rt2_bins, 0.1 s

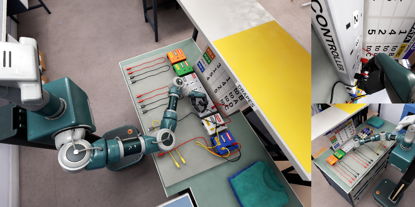R 659 -98 893, 3 -83 -55, 100 0 5, 11, tips 15 28 124, 15 65 126, 6 44 74, -10 40 66, -21 39 59. Base. Camera 334 -294 1723, 9 37 -92, 93 -36 -5

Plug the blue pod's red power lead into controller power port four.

0 126 132 134 131 128 132 227 128 128 128 128 128 128 128 128 128 128 128 128 128 128 128 128 128 128
